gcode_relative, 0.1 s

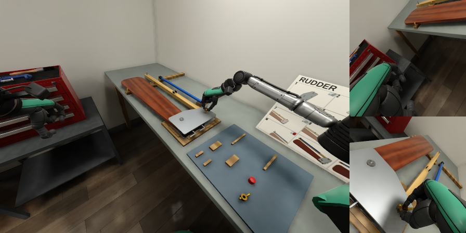R 595 -342 75, 2 1 -100, 79 61 3, 3, tips 16 34 124, 15 61 126, 7 45 62, -10 43 56, -22 42 50. L 506 266 151, 0 -1 -100, -100 1 0, 28, tips 16 -17 107, 16 -76 108, 6 -43 74, -10 -40 66, -22 -39 60. Base. Head -15 33. Camera 143 -24 441, 74 -22 -64, -26 -96 3

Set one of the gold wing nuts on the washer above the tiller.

T1 G91 G1 X0.1 Y-0.1 Z-1.1 A0.0 B0.0 C0.0 S0.0
T2 G91 G1 X0.0 Y0.0 Z0.0 A0.0 B0.0 C0.0 S27.9
